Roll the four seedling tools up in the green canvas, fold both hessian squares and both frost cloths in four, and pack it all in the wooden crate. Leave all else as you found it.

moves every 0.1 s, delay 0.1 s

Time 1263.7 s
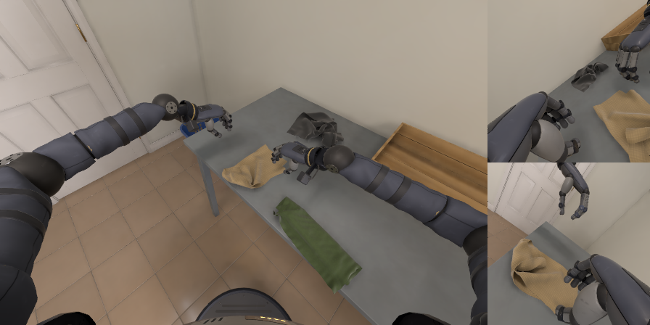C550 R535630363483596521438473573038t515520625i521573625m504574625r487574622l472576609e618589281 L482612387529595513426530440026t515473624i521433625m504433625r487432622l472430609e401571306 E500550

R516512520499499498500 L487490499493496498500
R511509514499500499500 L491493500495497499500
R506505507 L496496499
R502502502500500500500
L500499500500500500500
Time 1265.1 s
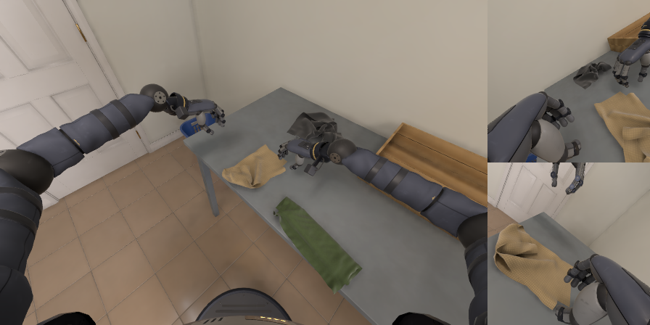C550 R542635371484597519436476573039t514520625i521574625m504574625r487574622l472577609e617587284 L477608387530595505429526434030t515475624i521431625m504430625r487430622l472428609e399569305 E500550

R499502501 L522524489501509505500i500498500l500498500
R499503501498500499500t501499500i500501500r500501500 L526528488501511506500t500503500i500497500m500497500r500497500l500497500
R499504501498500498500 L527529488501511507500
R498504502498499498500t500499500 L525529488501510507500t500503500i500498500m500498500r500497500l500497500e520506509
R498505502498499498500 L523528489501510506500e520506508
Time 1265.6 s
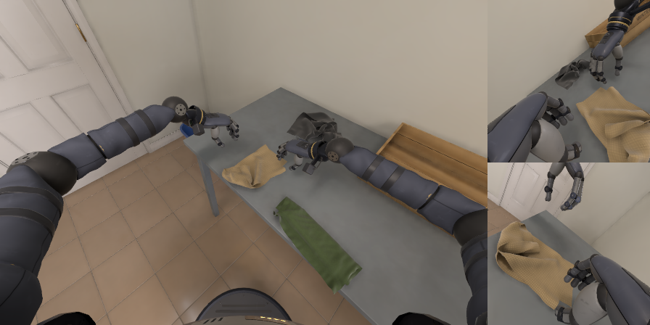C550 R541637371486598516435479573040t515519625i521575625m504574625r487575622l472577609e615587286 L488621381522598502417519447037t515479624i521427625m504427625r487427622l472425609e406573308 E500550

R497506502497499498500m500501500l500501500 L521526490501510506500t500502500i500498500m500498500r500498500l500498500
R497507502497499497500 L520526491501509506500
R497507502497499497500 L518524493501508505500t500502500m500498500r500499500l500499500
R497508502497499497500 L515521494501507505500
R496508502497500497500t500499500 L513518495501505505500i500499500r500499500l500499500
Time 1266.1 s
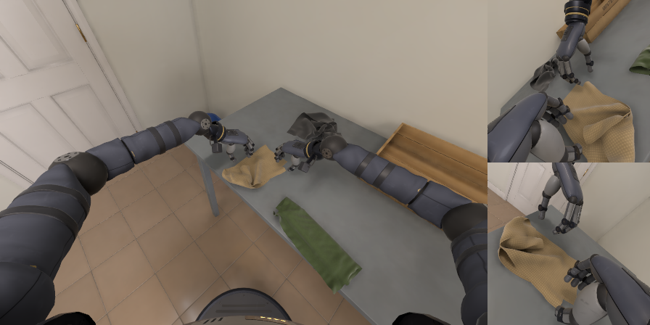C550 R540641372491599510432487572041t515519625i521575625m503575625r487575622l472578609e611588290 L500637375510600501407509465043t515482624i521425625m504424625r487424622l472422609e420579313 E500550

R497507502498500498500 L510514497501504503500
R498504501499499498500 L506510498501503502500
R499502500499500499500
R499500500
R500500500500500500500
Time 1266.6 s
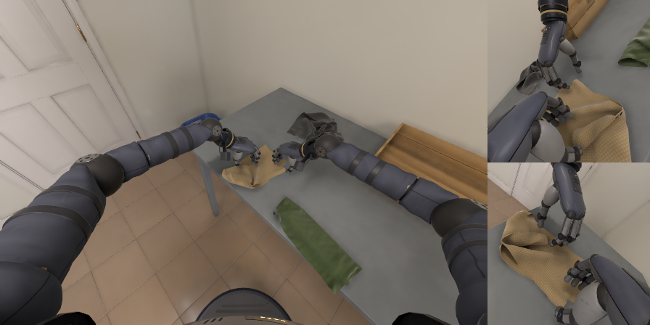C550 R539644373494600506432491573041t515518625i521575625m503575625r487575622l472578609e609588292 L504643374505600501405505470044t514483624i521424625m504424625r487423622l472421609e424580313 E500550

L500500500
R500501500 L500501500
R500508500 L500509500
R500515499 L500516500
R500515500 L501514500
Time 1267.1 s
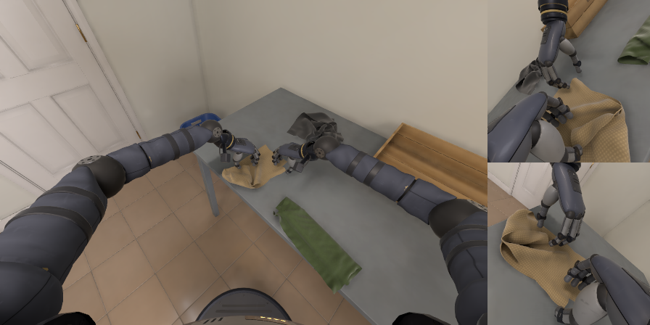C550 R539646373494600506432491572041t515518625i521575625m503575625r487575622l472578609e609589292 L504646374505600501405505470044t514483624i521424625m504424625r487423622l472421609e424581313 E500550

R500510500 L500509500
R500505499
R500502499 L499501500
Rt500501500r500498500l500498500 Lt501500500r500503500l500503500
Rt501506499i500497499m501498499 Lt501494500i499503500m500502500r500506500l500506500
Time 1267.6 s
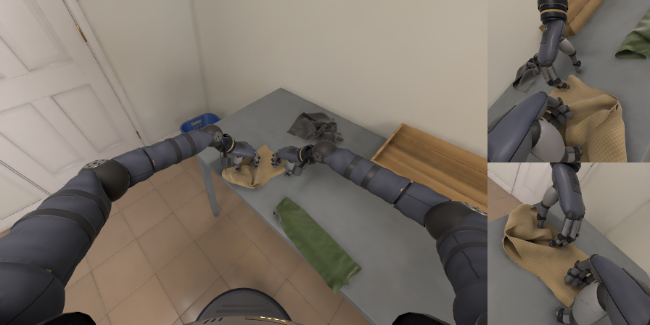C550 R539650373494600507432491572041t514518624i521575625m503575625r487575622l472577609e608591292 L504649374505600502405505470044t515483624i521424625m504424625r487424622l472422609e426584312 E500550

Rt502513498i500493499m501497499 Lt500498500r500502500l500502500
Rt502520496i499490498m500495499 Lt500493499i500504499m500502499r500504500l500503500
Rt501517496i499491498m500495499 L500500500t500501500i501500500m500501500r500498500l500498500
Rt499490502i500505501m500501501 Li500499500
Rt499486503i501506502m500501501r500498500l500497500 Lt500500501i500501501m500502501r501500500l501500500
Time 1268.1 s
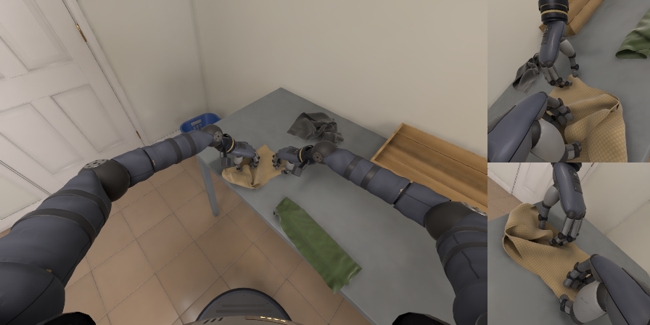C550 R539650373494600506432491572018t516535622i520566624m504570624r487573622l472576609e608591291 L504649374505600502405505470038t515479624i521427625m504426625r487426622l472424609e426584312 E500550

Lt500496500i500502500m500501500r500505500l500505500
Lt500499500m500502500r500502500l500502500
Rt500496501
Rt500499501i500497500m500497500r500497500l500498500 Lt500499500i500503500m500503500r500501500l500501500
Rt500503500m500499500 Lt500495500i500502500m500501500r500505500l500505500
Rt501511498i499494499m500498500 Lt500498500i500502500m500502500r500501500l500501500
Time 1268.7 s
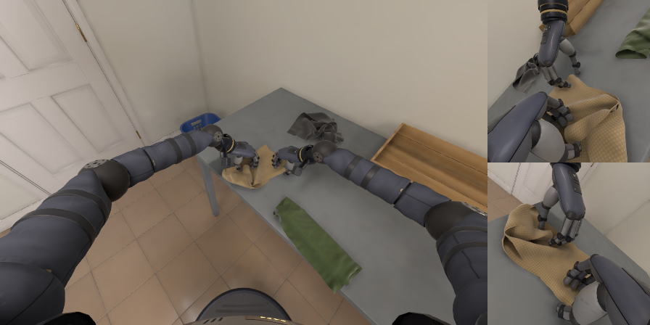C550 R539650373494600507432491572029t515525624i521569625m504570625r487570622l472572609e608591291 L504649374505600502405505470032t515477624i521430625m504429625r488430622l472428609e426584312 E500550

Rt501519495i499491498m500496499 Lt500494499i500503500m500503500r500505500l500505500
Rt501513496i500493498r500498500l500497500 Lt500498500m500504500r500501500l500501500
Rt501509497i500494499m500495499r500494500l500493500 Lt500496499m500501499r500504500l500504500
Rt499487504i500505502m500500501r500498500l500498500 Lt501489498i500505499m500503499r500503500l501503500
Ri500506502 Lt501483495i499509498m500504499r500503500l501503500
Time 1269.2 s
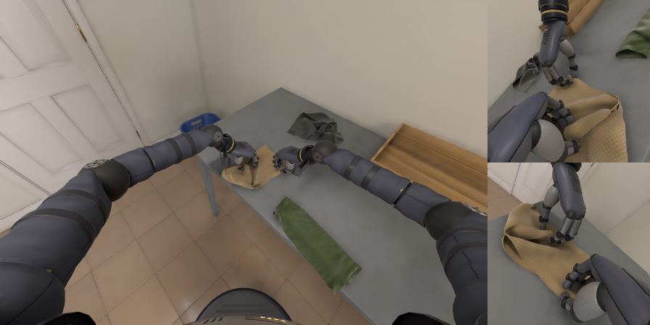C550 R539650373494600506432491572005t517542620i521560624m504564624r487565622l472567609e608591291 L504649374505600502405505470023t515471624i521434625m504433625r487435622l472433610e426584312 E500550

R500500501t499490503i500503501m500499501r500499500l500499500 L501500500t501485496m500504499r500502500l500502500
Rt500504499i500497499m500499499r500495500l500494500 Lt501490497i500507498m500504499r500503500l500503500
Rt501513497i500492498m500497499r500495500 Lt500496499m500503499r500503500l500503500
Rt501513496i500493498r500496500 Lt500496499m500503500r500503500l500503500
Rt501512496i500493498m500497499 Lt500494498i500505499m500503500r500502500
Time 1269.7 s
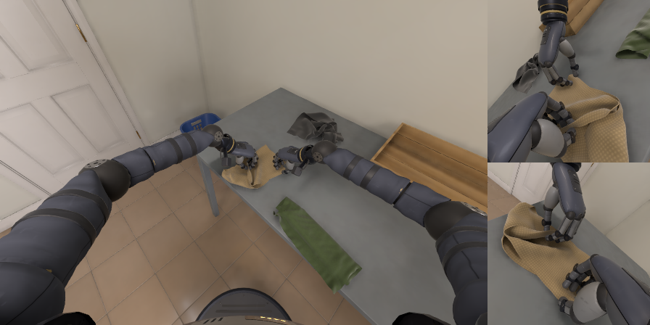C550 R539650373494600506432491572011t516536623i521561624m504564624r487561622l472563610e607591291 L504649374505600502405505470002t516456620i521441624m504438624r488439622l472437610e426584312 E500550

Rt500509497i500494499m500497499r500498500l500499500 Li499506499m500503500r500502500l500502500
Lt501493498i499507498m500503499r500502500
Rm500498500r500498500l500498500 Li500508498m500504499r500502500l500502500
Rt501507498i499493498m500497500r500498500l500497500 Lt501492497r500502500
Rr500498500 Ll500502500
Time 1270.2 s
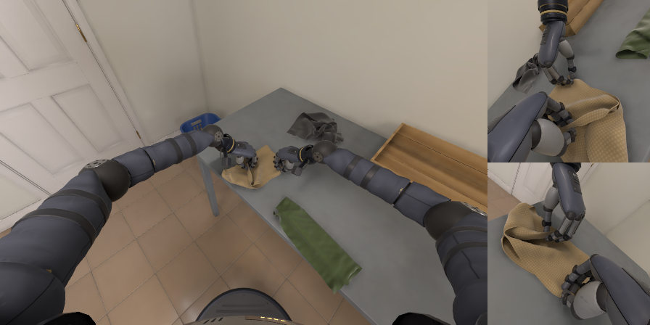C550 R539650373494600507432491572000t516545620i521558624m504559624r487558622l472560609e607591292 L504649374505600502405505470000t516456621i521441625m504441624r488443622l472441610e426584312 E500550

Rt501507497i499492497r500498500l500498500 Lt501491496i499509497m500504499r500502500
Rt501508497i500491497m500497499r500498500l500498500
Ll500501500
Rm500498500 Lt501490496
Rt501508497m500498500r500499500l500499500
Ri499491497
Rt501509497r500499500l500499500 Li500510497m501504499l500501500
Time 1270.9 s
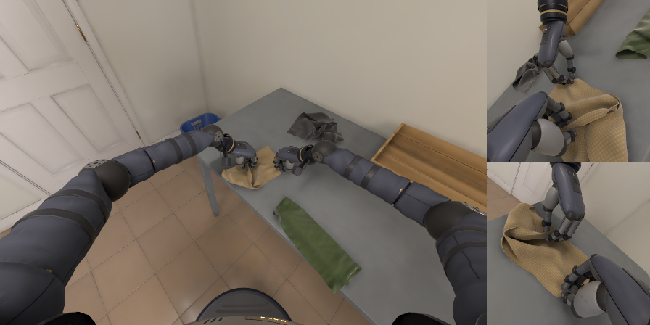C550 R539650373494600507432491572000t516546621i521557625m504557624r487554622l473556609e608591292 L504649374505600502405505470000t517456621i521442625m504442625r488445622l472444610e426584312 E500550

Ri499490497m500497499r500499500 Lr500501500
Rr500499500l500499500
R500501500t501510496r500498500l500498500 Lt500489496
R500500500i500489496m500497499 L500499500
R500495500 L500495499500499500500m500504498
R500488501501500501500i499490496 L499489497500498499500t500488495i499510496r500501500l500501500e490491501
R500480502502500502500 L498482494501496498500
R500476501502500502500m501496498 L498478492501494497500
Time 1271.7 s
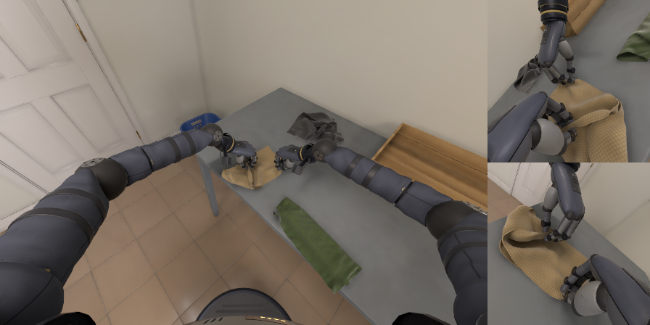C550 R539648373494600507432490572000t515548621i521553624m503556624r487552622l473554609e608590291 L504647374506600502405506469000t517456622i521441625m504442625r488446622l472444610e424582312 E500550

R500474501503500502500m501496499e508489500 L497476490501492496500i499511496
R500474503503500503500 L496475489501491496500
R500474504502500503500 L495475489502490496500
R501474503502500502500t503509496i499491497m500496498r500499500 L494476487502488496500
R501474504503501502500l500499500 L493475485502486496500
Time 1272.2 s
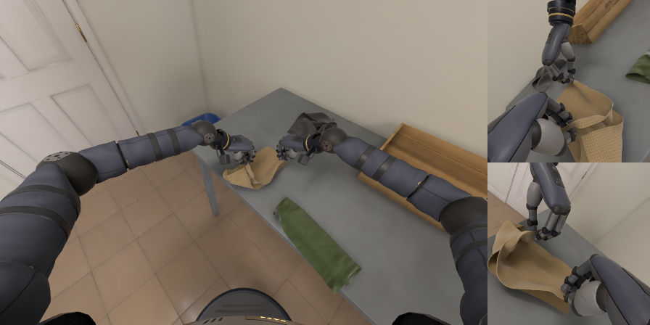C550 R539632375489599512432483572000t514548621i521554625m504556625r487552622l473554609e612584291 L502632368512599507413514452000t516456622i521441625m504442625r488447622l472445610e408574309 E500550

R501474505503501503500 L492474484502484496500
R501474505503501503500 L492473484503483496500
R501474505503502502500 L493474485503483496500
R501473505502502502500 L494473486503484496500
R501472504503501503500 L494472486503484497500
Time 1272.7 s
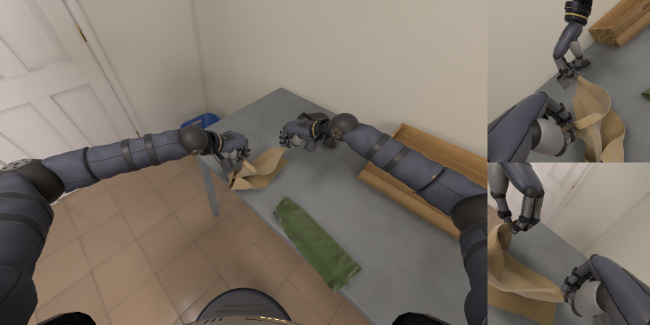C550 R539618378485597518435476572000t514548621i521554625m504556625r487551622l473553609e614580292 L498618360516597517433524430000t516456622i521441625m504442625r488447622l472445610e399575303 E500550

R502471504503501503500 L494471486503484498500
R502471505503501503500 L496471486503485498500m500505498
R501470505503501503500 L496471486503485498500e502495504
R501469505504501503500 L496470487503485499500
R501469504504501503500 L497469487503485499500
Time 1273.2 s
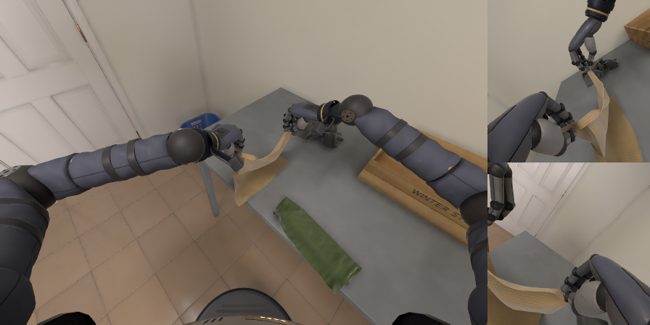C550 R540603380480595523438469572000t514549620i521554625m504556625r487551622l473553609e616577292 L495603353515595527456531416000t516456621i521441625m504442625r488447622l472445610e398575302 E500550

R501468504503502503500e502489503 L499468487503485499500
R501466504503502503500e502487504 L501467487503486500500
R501466504503501502500 L502467488502487500500
R500468503503501502500 L504468489502488500500
R500471503502501502500 L506471489502490500500
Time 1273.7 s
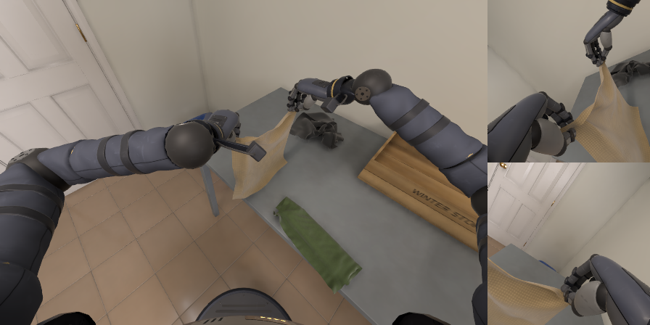C550 R540582383476592531442461571000t514549620i520554625m504556625r487551622l473553609e617570294 L494582346508592537483538409000t515456621i521441625m504442625r488447622l472445610e410569312 E500550

R500477502502500502500 L506477491502493501500e521484514
R500484501 L504484494501495501500
R500491501 L502492497
R500497501500501500500
R499500500
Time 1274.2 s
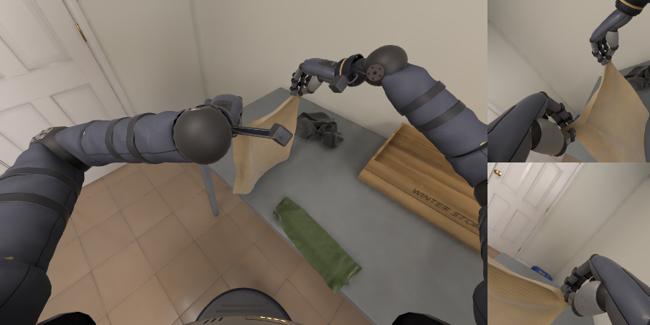C550 R540573384474591533443458571000t514549620i521554625m504556625r487551622l473553609e616567296 L496573343504591540493540409000t515456621i521441625m504442625r488447622l472445610e417564316 E500550

hold
hold
hold
hold
hold
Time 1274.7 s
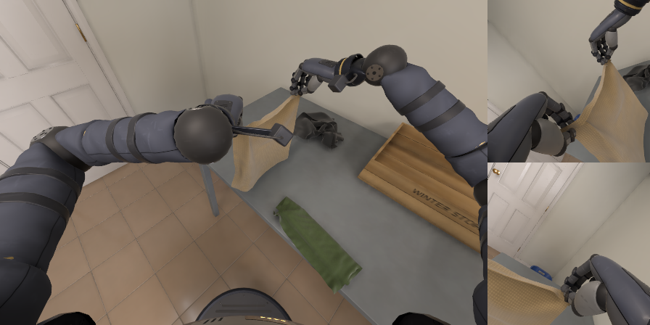C550 R540573384474591533444458571000t514549620i521554625m504556625r487551622l473553609e616568296 L496573343503592540493540409000t515456621i521441625m504442625r488447622l472445610e417564316 E500550

hold
hold
hold
hold
hold
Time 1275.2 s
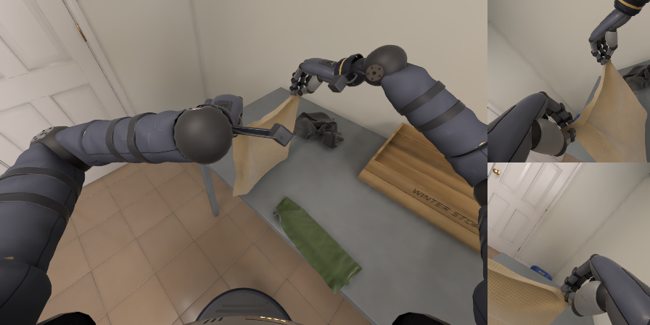C550 R540573384474591533444458571000t514549620i521554625m504556625r487551622l473553609e616568295 L496573343503592540493540409000t515456621i521441625m504442625r488447622l472445610e417564316 E500550

hold
hold
hold
hold
hold
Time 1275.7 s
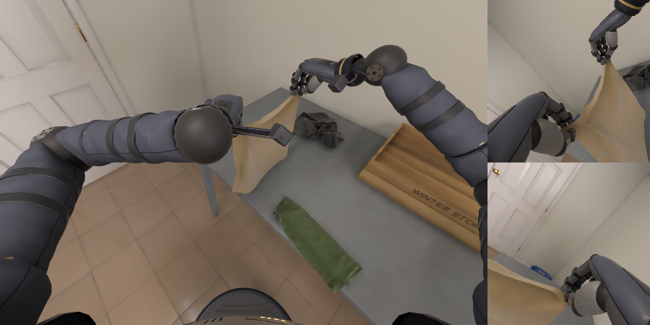C550 R540573384474591533444458571000t514549620i520554625m504556625r487551622l473553609e616568295 L496573343503592540493540409000t515456621i521441625m504442625r488447622l472445610e417564316 E500550

hold
hold
hold
hold
hold
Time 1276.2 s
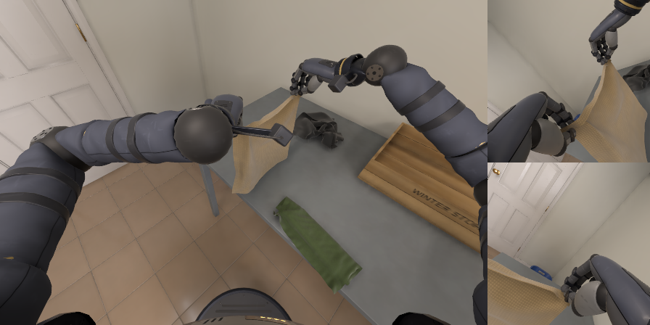C550 R540573384474591533444458571000t514549620i520554625m504556625r487551622l473553609e616568295 L496573343503592540493540409000t515456621i521441625m504442625r488447622l472445610e417564316 E500550

hold
hold
hold
hold
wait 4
R509500493 L507500492
